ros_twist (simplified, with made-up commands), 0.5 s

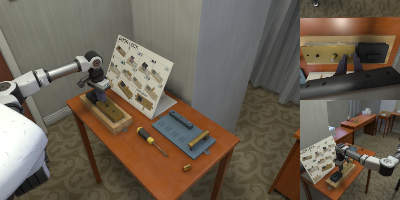R 763 173 87, 0 0 -100, 14 99 0, 18. Base. Camera 79 -504 865, 65 38 -65, 48 -88 -4

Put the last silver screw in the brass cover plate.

twist: {linear: {x: 0.023, y: -0.127, z: 0.069}, angular: {x: 0.00, y: 0.00, z: 0.71}}
gripper: {position: 0.018}
cmd_vel: {linear: {x: 0.000, y: 0.000}, angular: {z: 0.000}}
